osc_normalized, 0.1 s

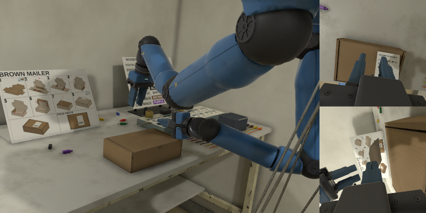R 523 -211 143, 96 -23 -15, -14 6 -99, 0. L 628 -176 205, 23 -5 -97, -23 -97 0, 30. Base. Camera -35 731 467, 51 -83 -23, -84 -54 9

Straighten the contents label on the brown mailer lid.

[0.001, 0.140, -0.020, -0.026, -0.045, -0.004, 1.00, 0.000, 0.000, 0.000, 0.000, 0.000, 0.000, 0.35, 0.000, 0.000, 0.000]
